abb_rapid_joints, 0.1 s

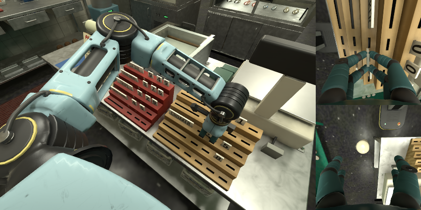R joints 10 118 2 106 -60 95 105, 375 -427 339, 0 0 -100, 0 100 0, 112, tips 19 -66 131, 19 66 131, -19 66 131, -19 -66 131. L joints 102 29 -109 114 -98 73 87, 433 58 134, 21 1 -98, 98 0 21, 0, tips 19 7 130, 19 -9 130, -19 -5 130, -19 6 130. Torso joints 803. Base. Head 39 50. Camera 113 46 599, 50 40 -77, 63 -78 0
T_ROB_R: MoveAbsJ [10.5,117.6,2.1,105.7,-60.1,94.7,104.9], vmax, fine, tool0;
T_ROB_R: g_MoveTo 111.7;
T_ROB_R: Set_thumb [18.6,-65.8,131.2];
T_ROB_R: Set_index [18.6,65.7,131.2];
T_ROB_R: Set_middle [-18.6,65.7,131.2];
T_ROB_R: Set_ring [-18.6,-65.7,131.2];
T_ROB_L: MoveAbsJ [101.9,28.5,-109.3,113.8,-98.1,73.1,86.7], vmax, fine, tool0;
T_ROB_L: g_MoveTo 0.4;
T_ROB_L: Set_thumb [18.7,7.2,130.0];
T_ROB_L: Set_index [18.6,-9.4,130.3];
T_ROB_L: Set_middle [-18.6,-4.8,129.7];
T_ROB_L: Set_ring [-18.6,5.9,129.7];
Set_torso [803.3];
Set_base [0.0,0.0,0.0];
Set_head [39.0,50.1];

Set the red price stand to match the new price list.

T_ROB_L: MoveAbsJ [104.3,40.5,-112.2,121.4,-98.3,74.5,81.9], vmax, fine, tool0;
T_ROB_L: g_MoveTo 0.5;
T_ROB_L: Set_thumb [18.7,-3.5,125.0];
T_ROB_L: Set_index [18.6,8.6,121.5];
T_ROB_L: Set_middle [-18.6,10.6,121.4];
T_ROB_L: Set_ring [-18.6,-9.7,121.3];
Set_base [0.0,-0.2,0.0];
